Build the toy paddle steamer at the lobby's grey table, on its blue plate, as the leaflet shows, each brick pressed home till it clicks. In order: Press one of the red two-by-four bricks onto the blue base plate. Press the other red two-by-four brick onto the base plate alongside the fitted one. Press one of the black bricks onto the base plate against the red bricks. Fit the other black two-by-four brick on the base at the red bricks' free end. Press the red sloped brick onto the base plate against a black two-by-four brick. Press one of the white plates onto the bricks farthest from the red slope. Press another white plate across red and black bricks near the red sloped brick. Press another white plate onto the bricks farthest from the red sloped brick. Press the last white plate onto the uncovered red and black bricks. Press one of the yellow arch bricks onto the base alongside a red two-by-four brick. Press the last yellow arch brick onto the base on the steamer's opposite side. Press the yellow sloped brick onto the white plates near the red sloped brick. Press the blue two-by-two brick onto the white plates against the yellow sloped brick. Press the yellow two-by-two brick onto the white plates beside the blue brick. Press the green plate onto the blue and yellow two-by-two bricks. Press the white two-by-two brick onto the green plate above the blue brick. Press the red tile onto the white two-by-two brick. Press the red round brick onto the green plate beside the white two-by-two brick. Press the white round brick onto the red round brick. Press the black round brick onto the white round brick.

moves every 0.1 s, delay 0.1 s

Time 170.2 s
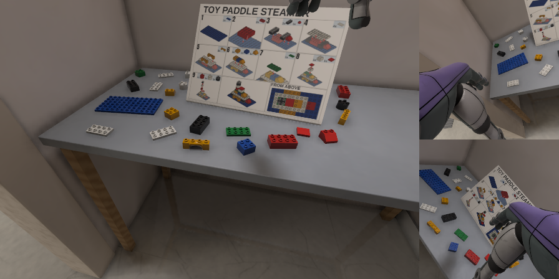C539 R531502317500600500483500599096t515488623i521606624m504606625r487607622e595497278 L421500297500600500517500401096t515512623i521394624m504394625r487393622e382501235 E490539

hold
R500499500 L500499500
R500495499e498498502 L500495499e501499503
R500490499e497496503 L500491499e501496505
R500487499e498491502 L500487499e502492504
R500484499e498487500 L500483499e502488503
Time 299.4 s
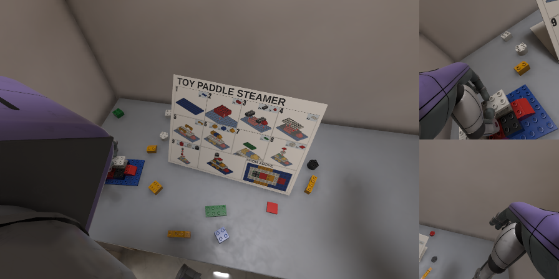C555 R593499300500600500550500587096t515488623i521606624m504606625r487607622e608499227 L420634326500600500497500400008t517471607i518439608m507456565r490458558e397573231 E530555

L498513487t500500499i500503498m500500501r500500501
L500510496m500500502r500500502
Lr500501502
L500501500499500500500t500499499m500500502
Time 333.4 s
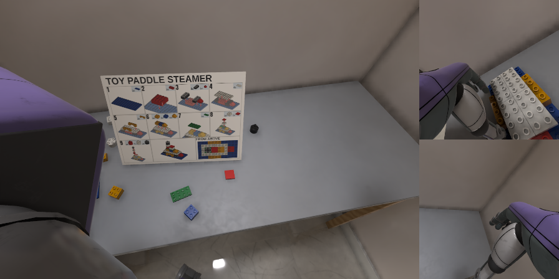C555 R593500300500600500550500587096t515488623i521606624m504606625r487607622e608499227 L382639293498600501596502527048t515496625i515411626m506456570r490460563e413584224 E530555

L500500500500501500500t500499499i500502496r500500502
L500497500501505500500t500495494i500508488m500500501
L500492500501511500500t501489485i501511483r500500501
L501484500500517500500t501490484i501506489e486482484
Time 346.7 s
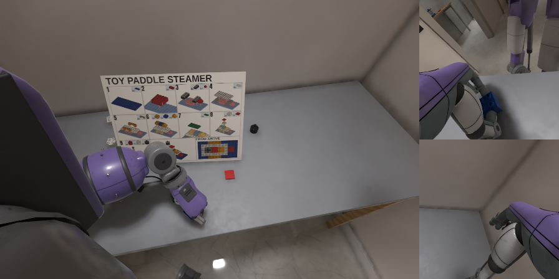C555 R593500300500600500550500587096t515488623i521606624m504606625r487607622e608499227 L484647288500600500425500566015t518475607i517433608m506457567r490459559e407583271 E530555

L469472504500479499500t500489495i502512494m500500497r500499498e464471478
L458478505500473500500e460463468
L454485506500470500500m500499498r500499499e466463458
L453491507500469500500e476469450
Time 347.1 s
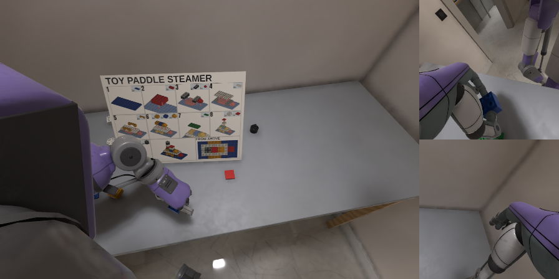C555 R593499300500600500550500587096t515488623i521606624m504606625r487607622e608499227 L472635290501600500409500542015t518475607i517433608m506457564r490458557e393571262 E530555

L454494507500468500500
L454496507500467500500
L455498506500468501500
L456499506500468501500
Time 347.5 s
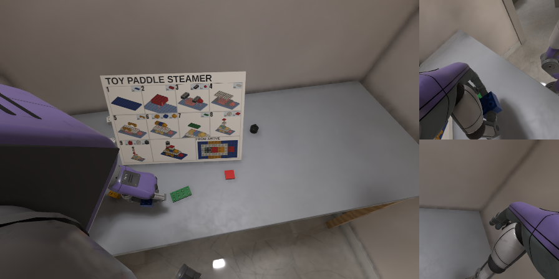C555 R593499300500600500550500587096t515488623i521606624m504606625r487607622e608499227 L453632293501600500400501496016t518475607i517433608m506456563r490458556e386560240 E530555

L458498506500468501500
L458498505500468501500
L459498505500468500500
L460498506500469500500
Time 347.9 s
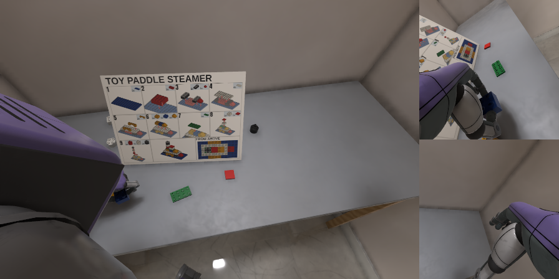C555 R593499300500600500550500587096t515488623i521606624m504606625r487607622e608499227 L434631295500600500413500450016t518475607i517433608m506456563r490457556e389556221 E530555

L460498506500469501500
L459498506500468501500e519506476
L458498505500468500500e520510481
L457498506501469500500e518511486
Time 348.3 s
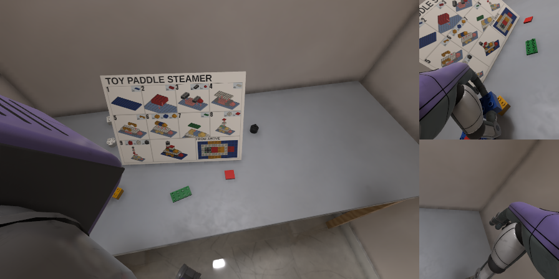C555 R593499300500600500550500587096t515488623i521606624m504606625r487607622e608499227 L416630298501600500446500416016t518475607i517433608m506456563r490457556e396556210 E530555

L455498506500469501500e517514491
L452498507500468501500e516518497
L450498507500469501500e513519502
L451502507500472501500e509519507
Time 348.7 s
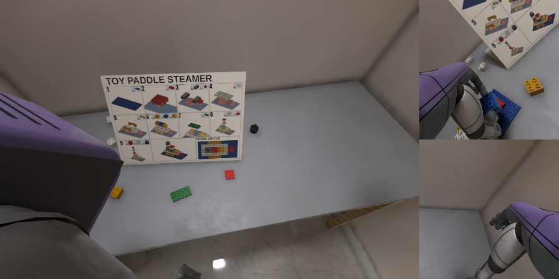C555 R593499300500600500550500587096t515488623i521606624m504606625r487607622e608499227 L397629301501600500490500400016t518475607i517433608m506456563r490457556e403562206 E530555

L459506506500478500500e506518511
L473511505500486500500
L486514503500492501500
L495509501
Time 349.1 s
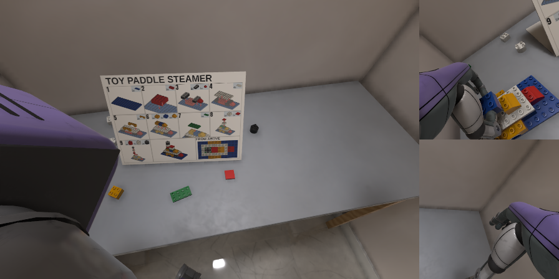C555 R593499300500600500550500587096t515488623i521606624m504606625r487607622e608499227 L379631303501600500524500403016t518475607i517433608m506456563r490457556e406569210 E530555

L500503500500499501500
hold
hold
L501505501500501500500
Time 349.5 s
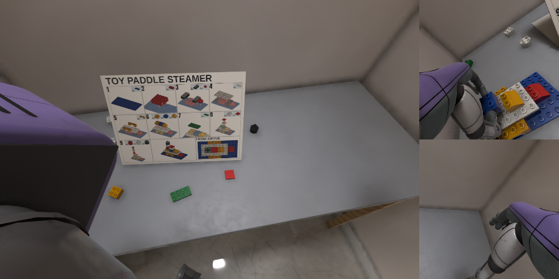C555 R593499300500600500550500587096t515488623i521606624m504606625r487607622e608499227 L378634303500600500527500404016t518475607i517433608m506456563r490457556e407571211 E530555

L502511501
L502512501500501500500
L502510501
L501507501
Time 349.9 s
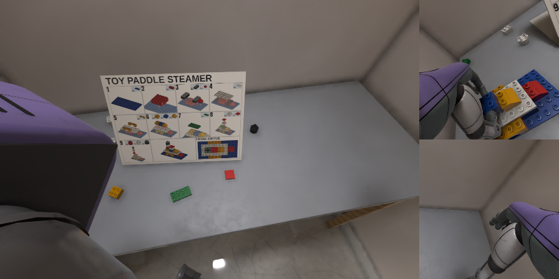C555 R593499300500600500550500587096t515488623i521606624m504606625r487607622e608499227 L379637303500600500526500403016t518475607i517433608m506456563r490457556e408572212 E530555

L500504500
L500503500
L501503500
L501504500
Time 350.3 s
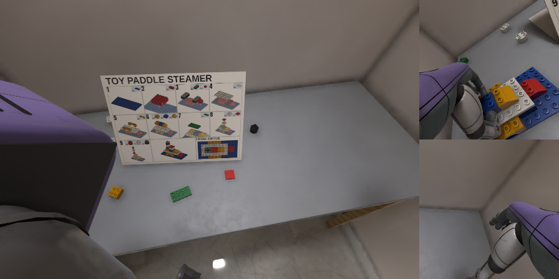C555 R593499300500600500550500587096t515488623i521606624m504606625r487607622e608499227 L379640304500600500526500403016t518475607i517433608m506456563r490457556e408573212 E530555

L500506499t499490496m500499500r500499499
L500508499
L501510499499500499500e496498502
L501508499e495497502
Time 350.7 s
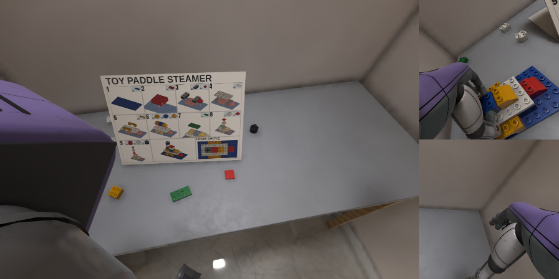C555 R593500300500600500550500587096t515488623i521606624m504606625r487607622e608499227 L379641304500600501526501403016t517475607i517433608m506455563r490457556e408574213 E530555

L500506498499500500500
hold
hold
hold
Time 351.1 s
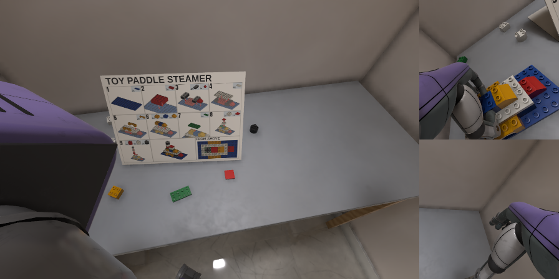C555 R593500300500600500550500587096t515488623i521606624m504606625r487607622e607499227 L379641304500600500526500403016t517475606i517433607m506455563r490457556e407573213 E530555

L500506499e486487501
Le473473503
Le469467506
Le471468510
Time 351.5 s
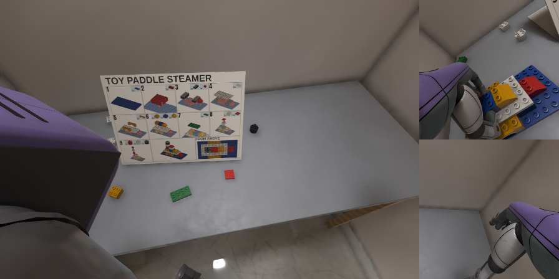C555 R593499300500600500550500587096t515488623i521606624m504606625r487607622e608499227 L379641304500600500526500403016t517475606i517433607m506455563r490457556e401567213 E530555

Le474471513
Le478474514
L501506498499500499500e481477515
L501505499t500493498i502509497e485481513
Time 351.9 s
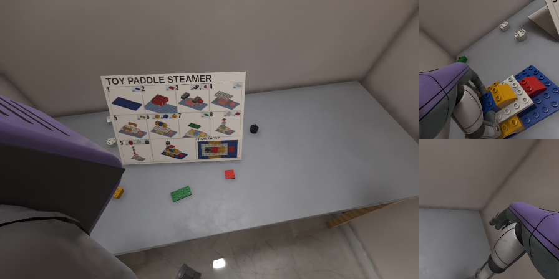C555 R593500300500600500550500587096t515488623i521606624m504606625r487607622e608499227 L379642304500600500526500403016t517475606i517433607m506455563r490457556e390554218 E530555

L500502500t500498499i500503499e491489509
L500499501t500501500i500499500e495493505
Lt500502500
Lt500503500i500498500
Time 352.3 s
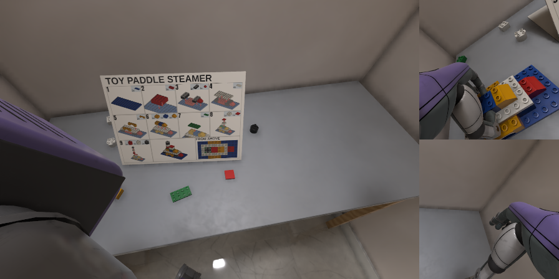C555 R593499300500600500550500587096t515488623i521606624m504606625r487607622e608499227 L379641304501600499526499403018t517476606i517432607m506455563r490457556e386548221 E530555

L500499500t500503500i500498500
L500497500t499506500i499493500m500501502r500501502
L500490500500499500500i499492500m500501505r500502506
L503482500500496500500t499504500m500500506r500503506
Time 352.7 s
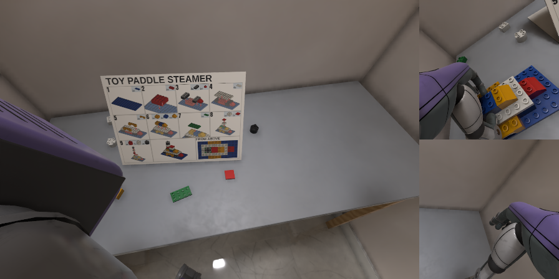C555 R593500300500600500550500587096t515488623i521606624m504606625r487607622e608499227 L379640304501600499526499403025t516481606i517427607m506455564r490457557e386547221 E530555

L514479502500489500500m500500506r500502507
L525481504500483500500m500500506r500501505
L533492503500478500500m500501505
L539503501500474501500
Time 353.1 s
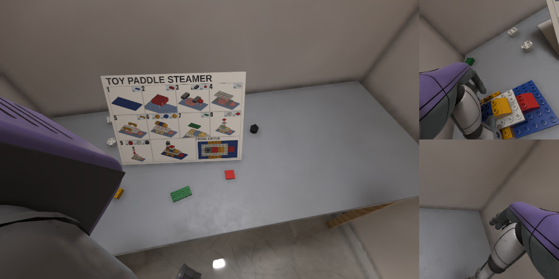C555 R593500300500600500550500587096t515488623i521606624m504606625r487607622e608499227 L386632305501600500544499410029t516483607i516423607m506456572r490460565e391552215 E530555

L541508500500473501500r500500501e542554499
L540508499500473500500e531540508
L540509497500473500500e525533514
L539510496499474500500e520528519
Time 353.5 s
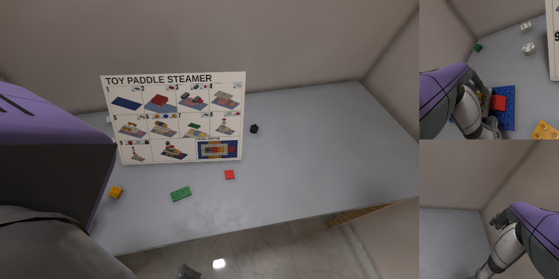C555 R593499300500600500550500587096t515488623i521606624m504606625r487607622e608499227 L404635305501600501576500435029t516483607i516423607m506457574r490460566e408574213 E530555

L537509496499477500500e514523522
L534508497499481500500e509518522
L525507497499488500500e504512518
L517505498500493500500e505509511
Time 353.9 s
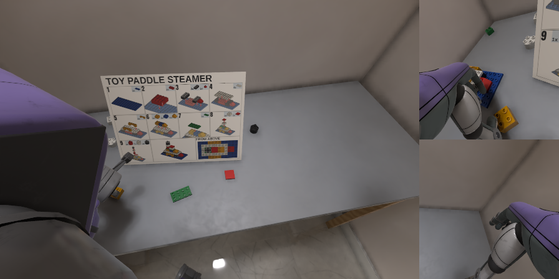C555 R593500300500600500550500587096t515488623i521606624m504606625r487607622e608499227 L418639303500600500592500460029t516483607i516423607m506457574r490460566e415584221 E530555

L509503499500496500500e505506505
hold
hold
L499500500499501500500
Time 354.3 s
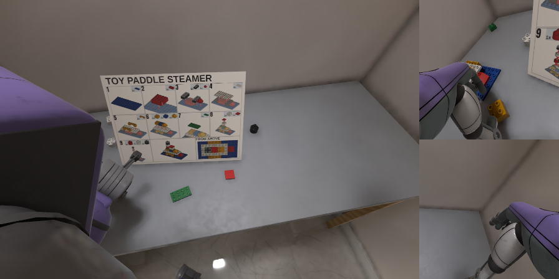C555 R593499300500600500550500587096t515488623i521606624m504606625r487607622e608499227 L423639303500600501594500467029t516483607i516423607m506457574r490460566e417587224 E530555

hold
L500500500
hold
hold
L500500499
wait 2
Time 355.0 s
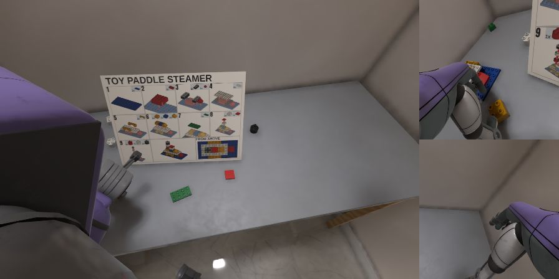C555 R593499300500600500550500587096t515488623i521606624m504606625r487607622e608499227 L423639303500600500594500466029t516483607i516423607m506457574r490460566e416586224 E530555

L500503500t500499500
L501514500t501495500i501505501
L501524499e500501503
L500522500t501495500i500505500e497500504
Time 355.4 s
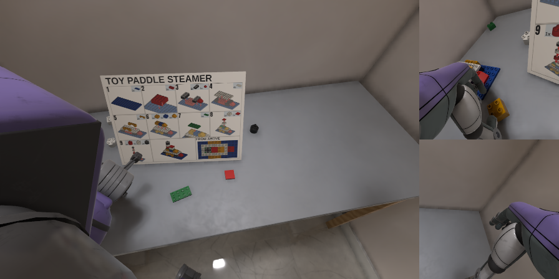C555 R593499300500600500550500587096t515488623i521606624m504606625r487607622e608499227 L423641303500600500594500466028t516483607i516423607m506457574r490460566e417587224 E530555

L500514500i500505500e498500503
L500506500i500505500
Li501505500
Lt500498500i501505500
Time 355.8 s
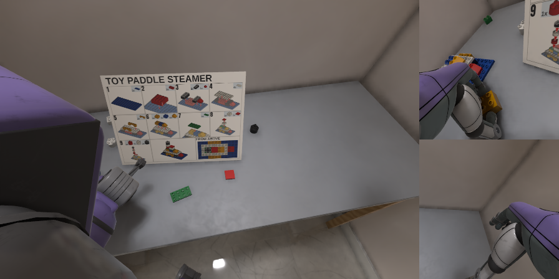C555 R593499300500600500550500587096t515488623i521606624m504606625r487607622e608499227 L423649302500600500594500466019t517477607i517431608m506457574r490460566e416587225 E530555

Li500501500
Lt500497498i500503498m500500499r500500499
Lt500493497i501507496m500500497r500500497
Lt501490497i502511495
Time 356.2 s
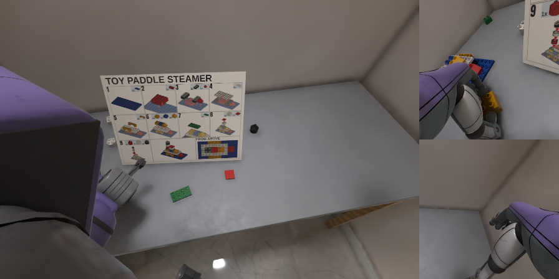C555 R593499300500600500550500587096t515488623i521606624m504606625r487607622e608499227 L423649302500600500594500466017t517476607i517433608m506457574r490460566e416587225 E530555

Lm500500497r500500497
Lt501489496i502512495m500500497r500500497
Lm500500497
L500498500m500500497r500500497
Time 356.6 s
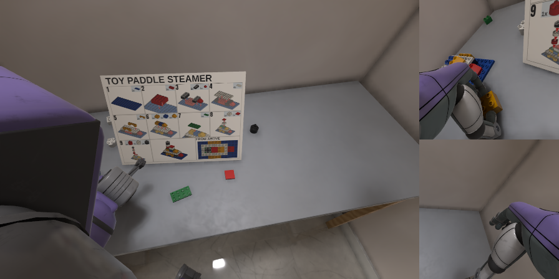C555 R593499300500600500550500587096t515488623i521606624m504606625r487607622e608499227 L423649302500600500594500466016t517475607i517433608m506456570r490460562e416587225 E530555

L500490500500501499500
L498479501498502498500m500500497r500499497
L490468502495507494500
L481461503492513491500m500500497r500499498e465476503
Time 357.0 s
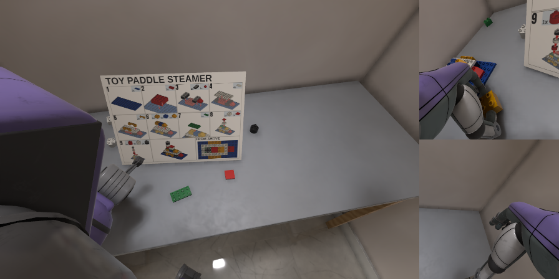C555 R593499300500600500550500587096t515488623i521606624m504606625r487607622e608499227 L422644303501600499594498465015t517475607i517433608m506456567r490460559e415586225 E530555

L470458504489518490500
L460459505487523490500m500499498r500499499
L453463505489525492500
L450470503493525495500
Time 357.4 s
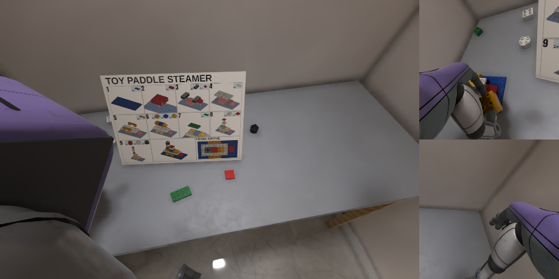C555 R593499300500600500550500587096t515488623i521606624m504606625r487607622e608499227 L410626303513597481580479444016t518475607i517433608m507456564r490458557e398572227 E530555

L447478498499525499500r500499499
L445487494506524501500
L446503490512522503500
L449518488516521503500
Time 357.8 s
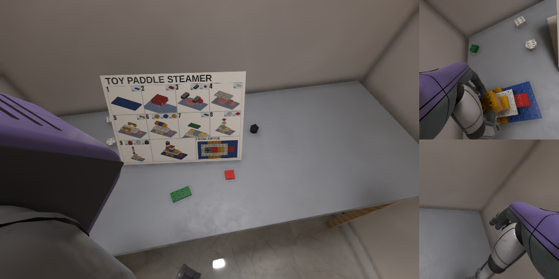C555 R593499300500600500550500587096t515488623i521606624m504606625r487607622e608499227 L387616303508596475553475419016t518475607i517433608m506455563r490457556e389555220 E530555

L465531491516516503500
L481537496514512502500
L494532499509507501500
L498524499505504500500
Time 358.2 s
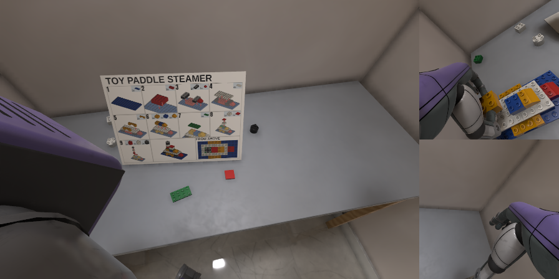C555 R593499300500600500550500587096t515488623i521606624m504606625r487607622e608499227 L372625301500600493533494406016t518475607i517433608m506455563r490457556e394553212 E530555

L500513499
hold
hold
L501500500
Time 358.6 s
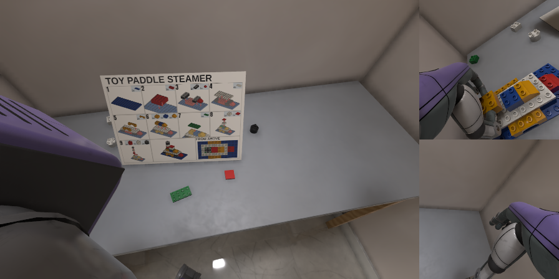C555 R593499300500600500550500587096t515488623i521606624m504606625r487607622e608499227 L371634301500600500528500404016t518475607i517433608m506455563r490457556e394555212 E530555

hold
hold
L500506501500501500500
L500511502
L500512502500501500500
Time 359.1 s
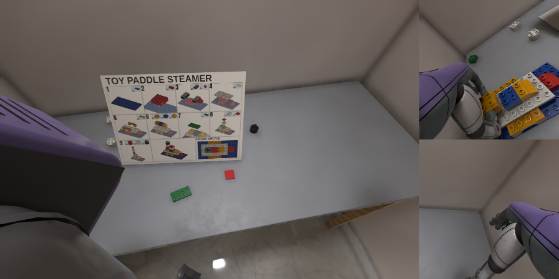C555 R593499300500600500550500587096t515488623i521606624m504606625r487607622e608499227 L371635301500600500527500404016t518475607i517433608m506455563r490457556e394555212 E530555

L501511501
L501507501
L501504500
L500503500
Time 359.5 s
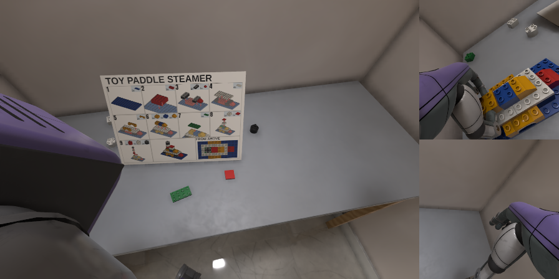C555 R593499300500600500550500587096t515488623i521606624m504606625r487607622e608499227 L371639302500600500526500404016t518475607i517433608m506455563r490457556e394557214 E530555

L500503500
L500504500
L500505499499500500500
L500507498
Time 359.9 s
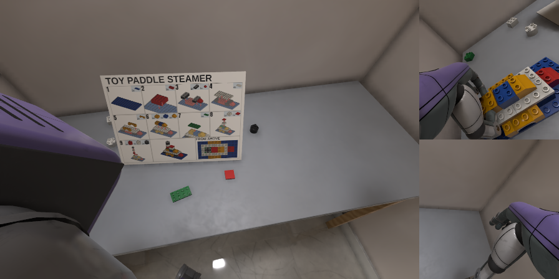C555 R593499300500600500550500587096t515488623i521606624m504606625r487607622e608499227 L371640302500600500526500404016t518475606i517433608m506455563r490457556e394558215 E530555

L500510498
hold
L500506498
Lt499490497
hold
L500505498t499493498i501510497
L500503499t500497499i501504499
L500500500t500501500i500499500
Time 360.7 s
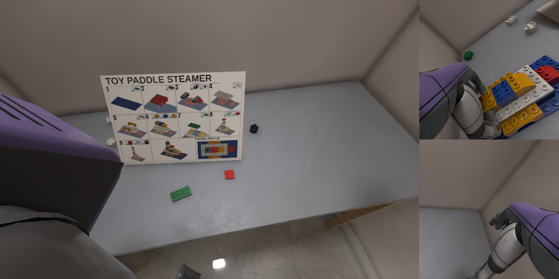C555 R593499300500600500550500587096t515488623i521606624m504606625r487607622e608499227 L371641302500600500526500404016t518475606i517432607m506455563r490457556e394559215 E530555

Lt500502500
L500500500t500503500i500498500
Lt500503500i500498500
L500498500t499504500i499496500
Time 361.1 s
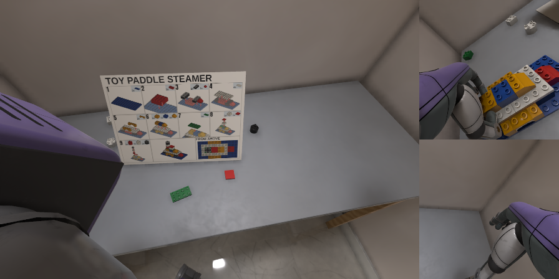C555 R593499300500600500550500587096t515488623i521606624m504606625r487607622e608499227 L371641301500600499526499404019t518477606i517430607m506455563r490457556e394558215 E530555

L501489501499502500500t499502500i499496500m500500501
L504480501499505500500t499501500m500501505r500502505
L514478504500513500500m500502507r500503506
L527482506500521500500m500501507r500502508e487478503
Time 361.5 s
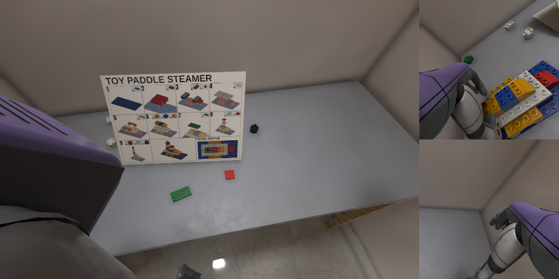C555 R593499300500600500550500587096t515488623i521606624m504606625r487607622e608499227 L373635302500600498520499402024t517480606i516426607m506456566r490458558e393555214 E530555

L536490507500526499500m500500506e495494504
L540498507500529499500r500500504e498503505
L541502506500531500500e494501512
L539503503500531500500m500500501
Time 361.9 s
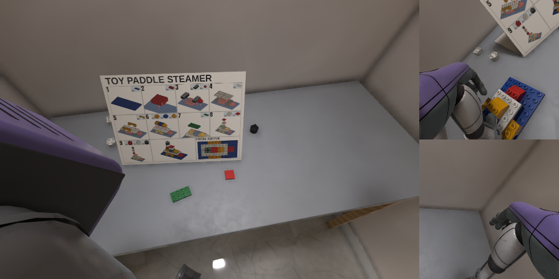C555 R593499300500600500550500587096t515488623i521606624m504606625r487607622e608499227 L386632304500600499486499401023t517480606i516426607m506457573r490460565e389550216 E530555

L536502501500531499500
L534503500500531499500
L534503500500531500500
L533503500500530500500
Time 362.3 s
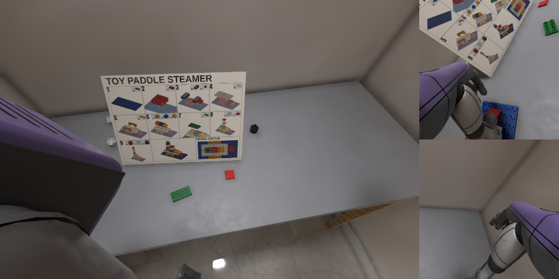C555 R593500300500600500550500587096t515488623i521606624m504606625r487607622e608499227 L402633305500600499443499418023t517480606i516426607m506457574r490460566e386550223 E530555

L533503500500530500500
L532503500500530500500
L531503499500530499500
L532503499500531499500
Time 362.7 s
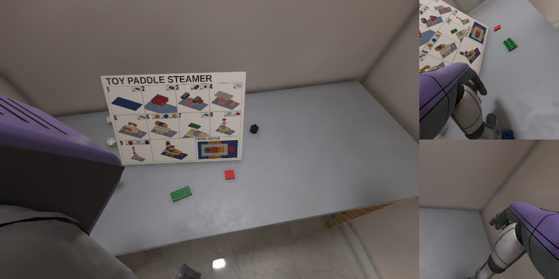C555 R593500300500600500550500587096t515488623i521606624m504606625r487607622e608499227 L418635305499600500410499456023t517480606i516426607m506457574r490460566e383552233 E530555

L532503499500531500500
L532503499500531500500
L533503498499531500500
L533503499499530499500e501502545
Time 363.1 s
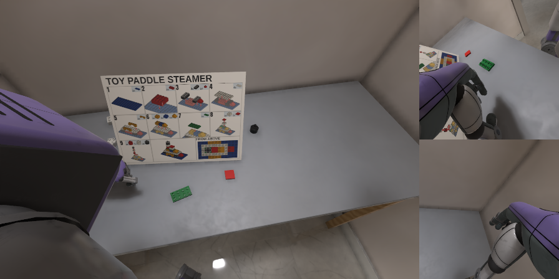C555 R593500300500600500550500587096t515488623i521606624m504606625r487607622e608499227 L432636305499600501400499502023t517480606i516426607m506457574r490460566e382554247 E530555

L533503499500530499500e504501547
L535503499500531500500e509504549
L536503499500530500500
L536503499499530499500
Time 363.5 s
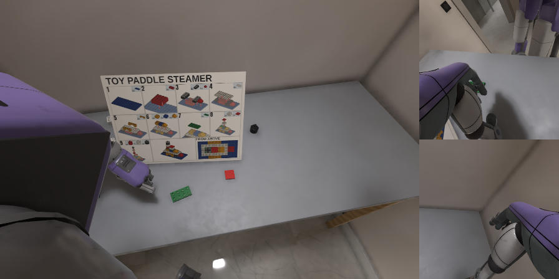C555 R593499300500600500550500587096t515488623i521606624m504606625r487607622e608499227 L445637304499600501409499542023t517480606i516426607m506457574r490460566e384555268 E530555

L538503498499530499500
L540503498500529500500
L540503499500526500500
L536503499500522499500
